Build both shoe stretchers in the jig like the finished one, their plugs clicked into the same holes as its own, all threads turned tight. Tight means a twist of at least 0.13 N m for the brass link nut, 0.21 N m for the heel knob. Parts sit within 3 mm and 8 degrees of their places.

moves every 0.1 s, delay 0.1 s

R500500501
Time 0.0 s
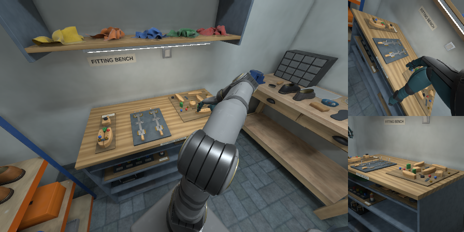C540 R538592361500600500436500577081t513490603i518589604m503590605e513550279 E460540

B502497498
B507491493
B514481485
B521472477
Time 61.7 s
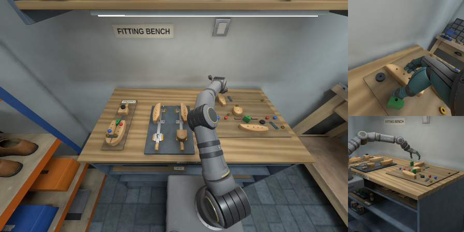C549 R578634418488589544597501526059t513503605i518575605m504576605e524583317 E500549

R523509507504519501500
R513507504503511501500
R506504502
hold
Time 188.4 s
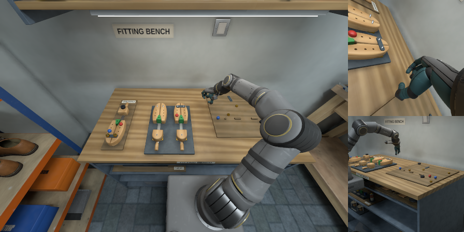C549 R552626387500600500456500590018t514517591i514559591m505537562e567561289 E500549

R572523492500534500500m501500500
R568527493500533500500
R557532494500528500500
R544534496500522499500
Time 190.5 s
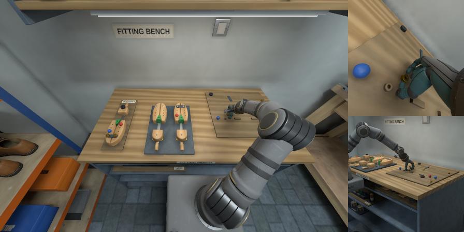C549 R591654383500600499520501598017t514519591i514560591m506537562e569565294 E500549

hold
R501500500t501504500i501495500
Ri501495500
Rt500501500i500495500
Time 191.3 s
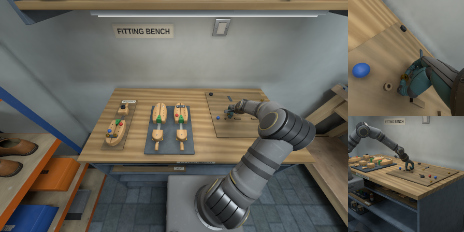C549 R591654383500600499520501598007t514524591i515551592m506537562e569565294 E500549

Rt501504498i501497498m500500497
hold
Rt500504499i501495499m500500497
R500498500m500500497
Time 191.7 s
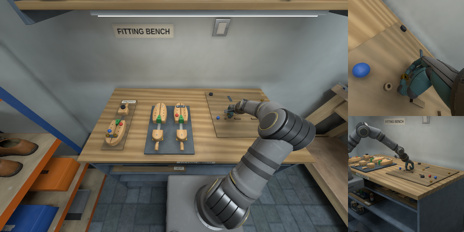C549 R591654383500600499520501598006t515525590i515551591m506537560e569565294 E500549

R500496500t500504499
R499492500m500500497
R499487500500499500500
R493481501500496500500
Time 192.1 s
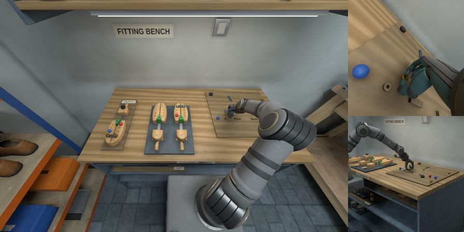C549 R591652383500600499520501598006t515525590i515550592m506537556e569564293 E500549

R485474502500492500500m500500498
R468471504500485500500
R451470505500477500500
R436474507500470500500i500495497m500501498
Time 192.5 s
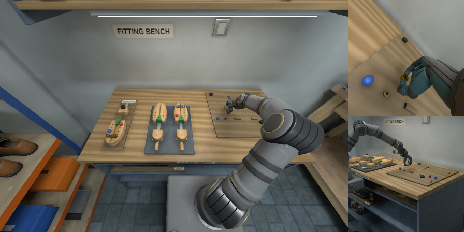C549 R583643384500600500507500600006t515525590i515550592m506537554e568562290 E500549

R429479508500466500500
R426484508500464500500e507507506
R425489508500463500500
R425492508500463501500
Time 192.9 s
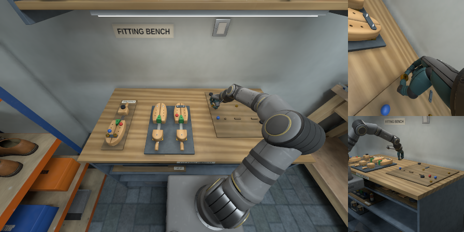C549 R558635387501600500465501594006t515525591i515550592m506538552e568561289 E500549

R424495508500463501500
R424497508500463501500
R424500508500463501500
R428503508500465500500
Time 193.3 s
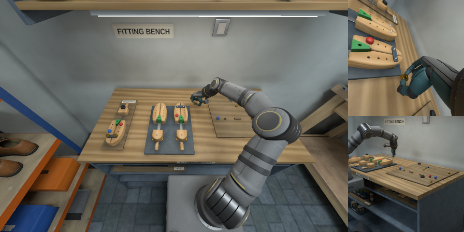C549 R530634390501600500426501567006t515525591i515550592m506538552e569568298 E500549

R436505507500469500500
R450507505500476500500
R467509504500484501500
R482508502501491501500
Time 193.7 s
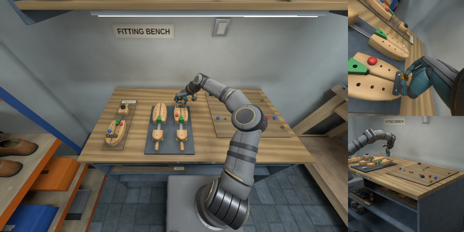C549 R508636392501600500407501536006t515525591i515550592m506538552e561578312 E500549

hold
hold
hold
hold
hold
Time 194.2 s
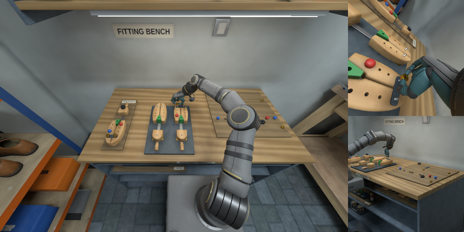C549 R505638393500600501405500531006t515525591i515550592m506538552e559581315 E500549

R501502501499501500500
R501504502
R501505502
R501504501
R501503500
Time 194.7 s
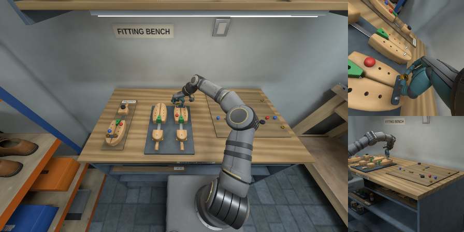C549 R505639393500600500405500532006t515525591i515550592m506538552e558582315 E500549

R501503500
R500503500
R500504500
hold
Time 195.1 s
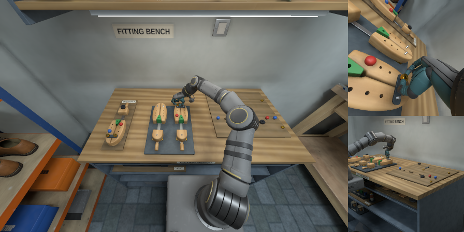C549 R505640393500600500405500532006t515525591i515550592m506538552e559582315 E500549

hold
hold
R501500500500512500500t500505498i501495497
R501500500500525500500i501494497
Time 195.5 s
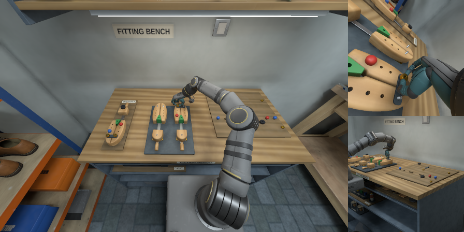C549 R505641393500600500405500532006t515525591i515550592m506538552e559583315 E500549

R501499500500541500500
R501500500499552499500
R501501499499558499500
R502502499500560499500
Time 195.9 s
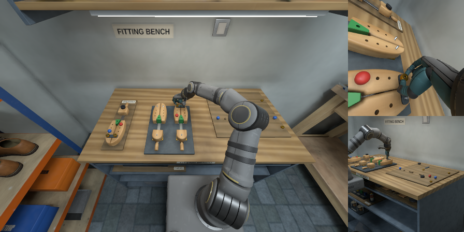C549 R505641393501600499435502576006t514525591i515550591m506538552e555571309 E500549

R502501499501561500500
R502498499501561500500
R501497499501561499500e440501489
R501498500501561498500
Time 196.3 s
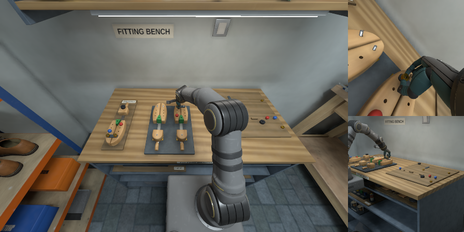C549 R506642393499600498505502600006t514525590i515550591m506538552e532560300 E500549

R501498500501562498500
R501498499501562498500
R500498499501561498500
R499499499500557498500
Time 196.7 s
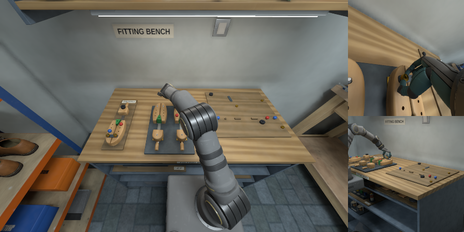C549 R506641392499600499573501568006t514524591i515549592m506538552e516566302 E500549

R499499499500539499500
R500499499500519499500
R500499500
hold
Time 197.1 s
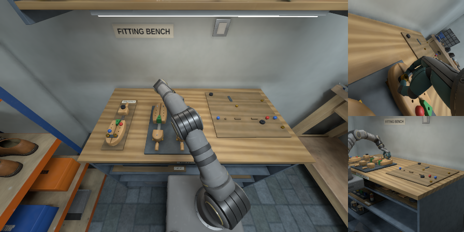C549 R506641392500600500595500530006t513525591i515550592m506538552e509579309 E500549

R500499500499500500500
hold
hold
R500497500500499500500t502504498i501496497
R499495501500494500500t500501499i500499499
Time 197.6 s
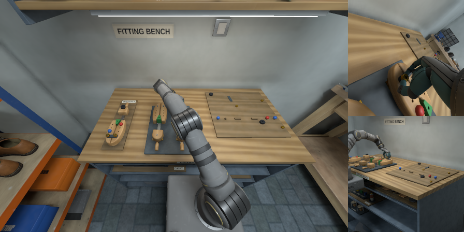C549 R506641392500600500595500530006t513525591i515550592m506538552e509579309 E500549

R500495501500476500500t500499500i500501500
R500496501499456500500t500498500i500501500
R501497500499442500500t500498500i500502500
R501498500499438501500t500497500i500502500
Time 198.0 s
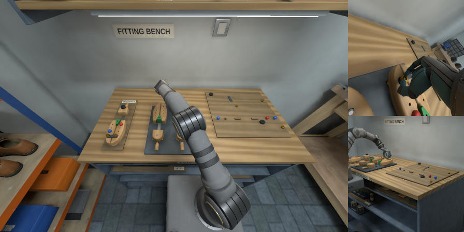C549 R506640392500600500585500553008t514524591i515551592m506538552e511572305 E500549

R500499500500437501500t499496500i499503500
R500500500500438501500t500498500i499504500m500499503
R500501501500438501500t501501500m500499506
R500501502500438501500m500498506
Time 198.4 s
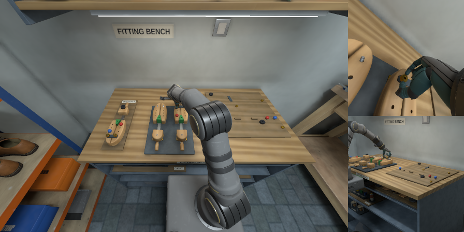C549 R505640392500600499522501598014t513520591i514555592m506538553e524560298 E500549

R500500502500438501500i500501499m500500506
R500498502500438502500e575533527
R500496503500438503500m499501503
R501495503500440503500
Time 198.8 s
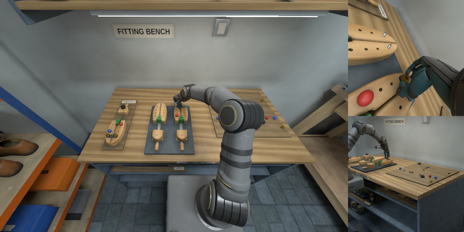C549 R505641392503600499447503584012t514522591i514557591m506536560e547564305 E500549

R502499502500452503500m500500501
R502503500499468502500t500501499
R501504500499484502500
hold
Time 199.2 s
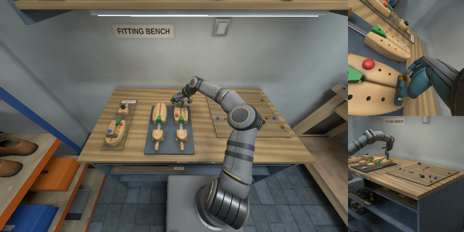C549 R505640393501600500407501537012t514522591i514557591m505537562e558580314 E500549

hold
hold
R501499499t500502500i500498500
Rt500504500i500495500
R501499500500501500500
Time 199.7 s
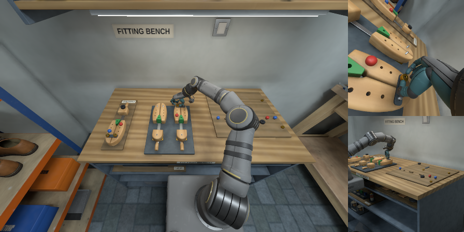C549 R505641393500600500405500532011t514523590i514557591m505537562e558582315 E500549

R500499500500502500500t500502500i500495500
R500499500500503500500t500498500i501495500
R500499500500508500500i501495500
R500500500500526499500t500501499i500499499
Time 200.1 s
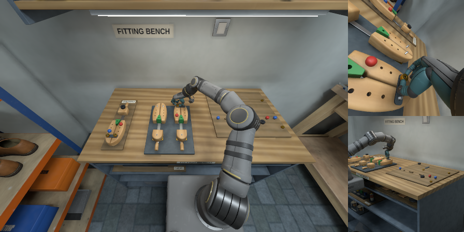C549 R505640393500600500406500534007t514524591i515551592m505537562e559581315 E500549

R501500499500546499500t500505498i500498498m500500499
R502501499500560499500t501508497i501496497m500500497
R501501499500564499500
R501500499500563500500i501494497m500500497
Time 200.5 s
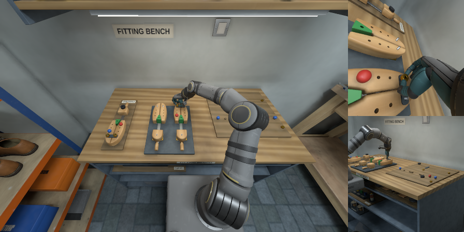C549 R505641393501600499432501573006t514525590i515551591m506537561e553569308 E500549

R501498500501561500500m500500497
R501497500501561500500t502505499
R501497500501563499500i501494498m500500497
R500497500502565498500
